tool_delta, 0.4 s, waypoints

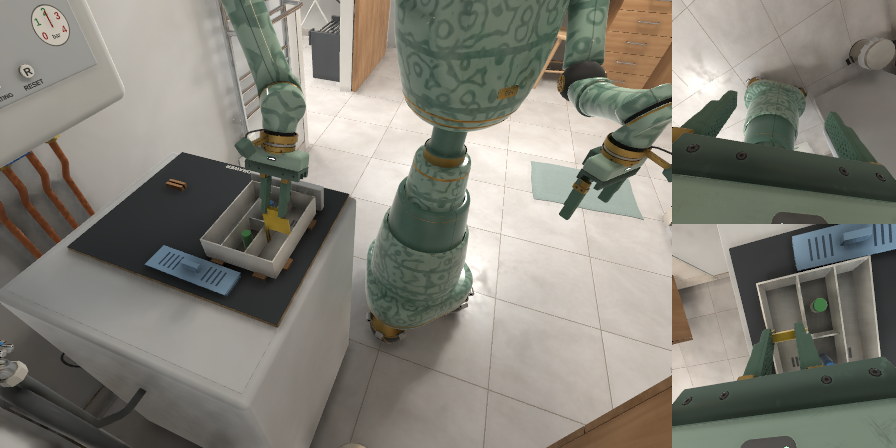R -124 479 515, -14 93 -35, -94 -1 35, 27. L 526 497 547, 0 100 0, -90 0 -44, 110. Base. Camera 608, 0 71 70, 100 0 0

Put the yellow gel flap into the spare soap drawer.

R498500506500500500473 L500500500
